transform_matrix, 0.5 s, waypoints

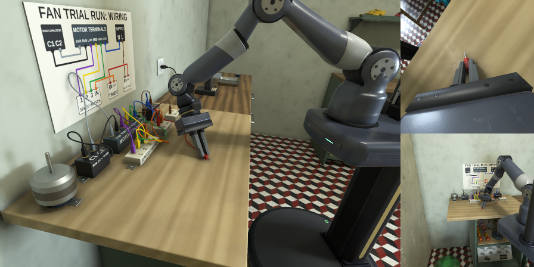R 552 38 16, -32 50 -81, 85 53 0, 10. Base. Camera 649 649 388, -12 -89 -44, -99 10 6
matrix: -0.430 0.846 -0.315 0.552 0.682 0.533 0.501 0.038 0.592 0.000 -0.806 0.016; gripper: 0.010
base: 0.000 0.000 0.000

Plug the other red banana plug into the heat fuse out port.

matrix: -0.511 0.840 -0.183 0.552 0.624 0.509 0.593 0.025 0.591 0.190 -0.784 0.047; gripper: 0.000
